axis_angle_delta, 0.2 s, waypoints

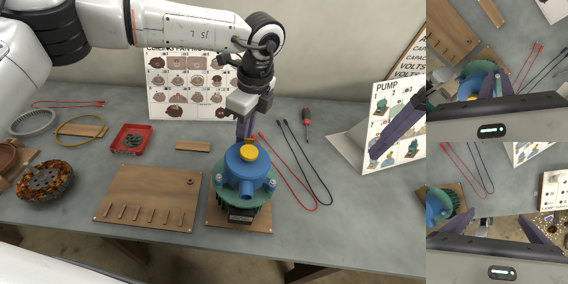R 441 -287 279, 0 0 -100, -11 -99 0, 128. L 502 33 182, 1 0 -100, 92 -38 1, 18. Base. Head 15 48. Camera 146 21 560, 65 17 -74, 26 -97 0

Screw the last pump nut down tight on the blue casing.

right position: 0.0 0.0 0.0
left rotation: 0.01 0.10 1.00 0.6; gripper: 0.2
base: 0.0 0.0 0.0
head: 0.1 -0.1
